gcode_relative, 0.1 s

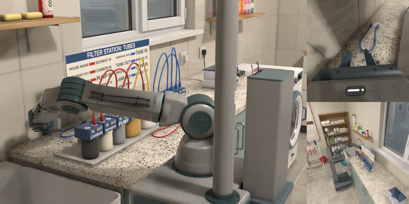R 801 -137 956, 44 -75 -49, -86 -52 2, 40. Base. Camera -432 1073 1523, 50 -83 -26, -86 -51 -2

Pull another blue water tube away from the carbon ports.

G91 G1 X0.7 Y-7.4 Z-3.1
